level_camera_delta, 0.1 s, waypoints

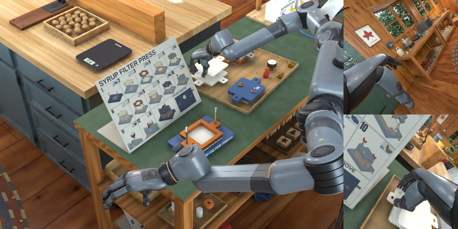R 86 1217 1703, 0 100 0, -78 0 62, 28, tips 17 23 123, 25 68 125, 6 68 125, -13 38 59. L -150 1025 848, -44 89 -10, 88 45 16, 96, tips 17 13 122, 29 -106 123, 6 -107 125, -18 -107 121. Base. Camera 1294, -2 65 76, 100 3 0

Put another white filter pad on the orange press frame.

R519437464500500500485t504524493i499487497m500488496r500500500 L501500499500501500500t500500500 B500500500
